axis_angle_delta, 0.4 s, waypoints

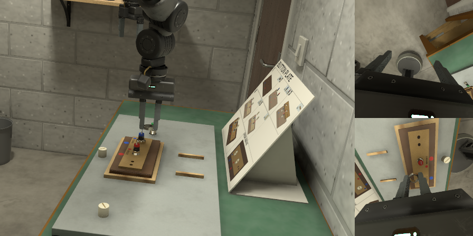R 308 -549 117, 0 0 -100, -78 62 0, 23. L 651 54 220, 0 0 -100, 0 -100 0, 110. Base. Camera -313 -1330 498, 64 69 -34, 76 -64 11

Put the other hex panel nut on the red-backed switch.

right position: -3.2 0.1 0.2; rotation: 0.00 0.00 1.00 26.7; gripper: 1.3
left position: 0.0 0.0 0.0
base: 0.0 0.0 0.0
